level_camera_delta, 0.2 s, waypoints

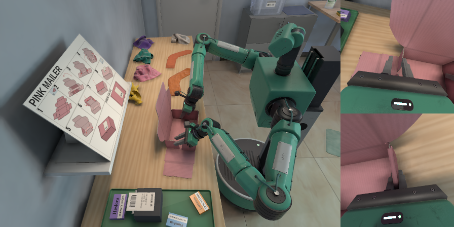R 29 901 905, -38 93 5, 15 0 99, 8. L -7 825 644, -75 64 14, 14 -6 99, 26. Base. Camera 1734, -3 70 72, 100 5 0

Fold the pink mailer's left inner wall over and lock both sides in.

R501505499498499497492 L496495481505502483494 B500500500
